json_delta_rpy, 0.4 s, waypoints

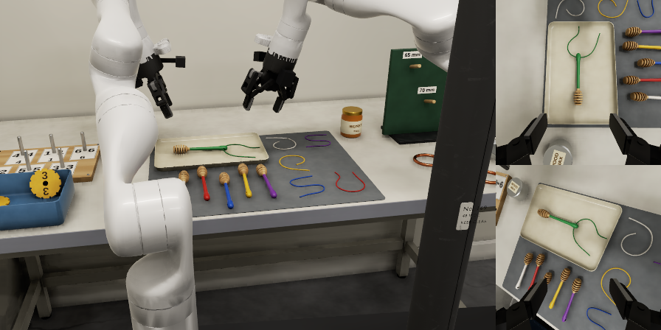R 686 123 960, 11 33 -94, 45 -86 -25, 85. L 760 368 942, 3 -34 -94, -100 -8 -1, 85. Camera -489 247 1348, 90 -6 -42, -8 -100 -1

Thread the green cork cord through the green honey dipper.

{"done": true}
